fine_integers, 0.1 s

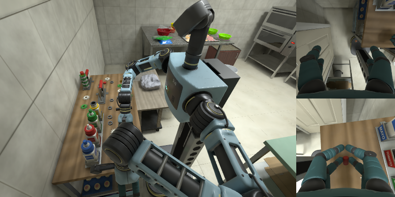R 364 52 947, 7 58 -81, 99 -12 -1, 1, tips 19 -10 129, 19 7 129, -19 14 131, -19 -14 131. L 362 342 1140, 0 0 -100, 0 -100 0, 112, tips 19 66 131, 19 -66 131, -19 -66 131, -19 66 131. Base. Camera 350 501 1628, -17 -73 -66, -98 18 5
36439,5215,94651,-19869,-17568,-6357,79,1870,-999,12944,1857,700,12894,-1857,1439,13111,-1857,-1376,13115,36173,34150,113959,31402,-8,-24,11170,1857,6610,13104,1857,-6613,13101,-1857,-6613,13101,-1857,6612,13102,0,0,0

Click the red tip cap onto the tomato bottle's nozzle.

36377,5142,94135,-18352,-16244,-8237,0,1869,-562,12752,1857,86,12603,-1857,-31,12509,-1857,-2,12509,36179,34148,113958,31417,-9,-24,11170,1857,6612,13103,1857,-6613,13101,-1857,-6613,13102,-1857,6616,13100,-2,-5,1
